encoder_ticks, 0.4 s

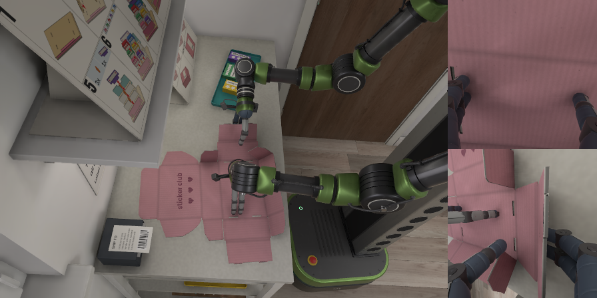R joints 15 12 73 69 -100 73, 537 -164 870, 12 51 -85, 7 -86 -50, 42, tips 0 -29 145, 12 30 147, -12 30 146. L joints -15 21 63 40 -75 97, 567 20 816, 1 1 -100, 0 -100 -1, 126, tips 0 75 146, 12 -74 147, -12 -74 146. Torso joints 709. Base. Camera 711 508 1823, -10 -55 -83, -99 8 7
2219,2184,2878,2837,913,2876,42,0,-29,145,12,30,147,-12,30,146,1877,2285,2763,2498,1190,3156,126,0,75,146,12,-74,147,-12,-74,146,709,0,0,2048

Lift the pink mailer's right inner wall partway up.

2185,2138,2951,2931,932,2838,39,0,-28,145,12,26,146,-12,27,146,1871,2292,2729,2484,1210,3152,117,0,68,149,12,-69,148,-12,-67,149,708,0,0,2048
